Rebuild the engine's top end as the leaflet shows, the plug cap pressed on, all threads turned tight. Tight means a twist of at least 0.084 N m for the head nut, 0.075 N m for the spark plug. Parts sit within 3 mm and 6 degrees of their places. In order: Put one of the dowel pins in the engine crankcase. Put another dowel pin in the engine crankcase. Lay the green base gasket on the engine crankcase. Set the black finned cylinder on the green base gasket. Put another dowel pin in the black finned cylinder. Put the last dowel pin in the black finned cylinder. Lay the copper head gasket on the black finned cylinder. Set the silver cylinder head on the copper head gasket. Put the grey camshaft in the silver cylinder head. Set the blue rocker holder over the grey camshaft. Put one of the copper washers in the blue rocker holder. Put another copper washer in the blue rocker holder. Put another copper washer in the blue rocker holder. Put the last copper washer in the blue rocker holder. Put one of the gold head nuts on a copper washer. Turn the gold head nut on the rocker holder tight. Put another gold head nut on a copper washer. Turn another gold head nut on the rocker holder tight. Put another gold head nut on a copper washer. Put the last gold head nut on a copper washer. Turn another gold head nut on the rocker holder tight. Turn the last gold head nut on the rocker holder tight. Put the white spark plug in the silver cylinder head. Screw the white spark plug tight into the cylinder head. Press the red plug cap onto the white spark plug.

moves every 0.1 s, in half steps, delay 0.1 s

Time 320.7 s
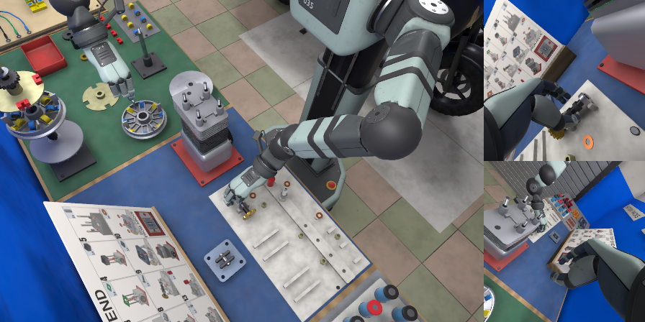C561 R442648373500600500560500420011t513523605i513556606m505537563r492533556e471592449 L504714341486599490579517559032t513483604i520438606m505438605r492466555e564616329

hold
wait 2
Lt500497500i500504499m500503500
Lt500496500i500506499m500505500
Li500505500
Lt500497500i500504500m500505500
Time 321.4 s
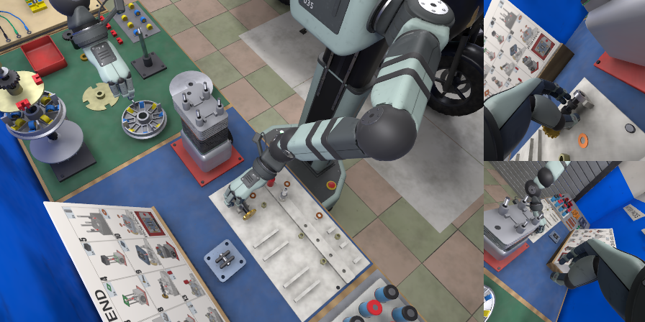C561 R442648373500600500560500420011t513523605i513556606m505537563r492533556e471592449 L504716341486599490579517559027t513481604i520442605m505441605r492466555e563617329

Lt499497500i500504500m500505500
Lt499497500i500504500m500505500
Lt500497500i500504500m500505500
Lt500496500i500504500m500505500
Li500499500m500499500
